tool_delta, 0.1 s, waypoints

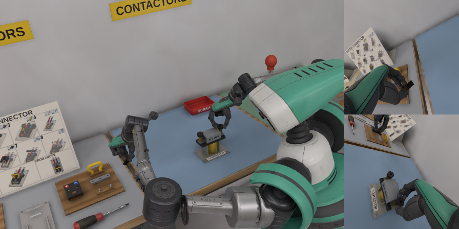R 133 777 1186, 0 100 0, -94 0 33, 18, tips 15 31 124, 24 63 125, 6 64 125, -10 40 61, -21 40 55. L -239 773 1008, 0 100 0, 77 0 -64, 8, tips 15 -34 124, 24 -58 125, 6 -56 125, -10 -43 56, -22 -42 51. Base. Camera 896, -5 51 86, 100 9 0

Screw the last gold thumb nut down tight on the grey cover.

R500501499500500557486t501514496i499493498m500495499r500500498l500500499 L500500501499501500492t502489497i499508498m500505497r500500500l500500500 B500500500
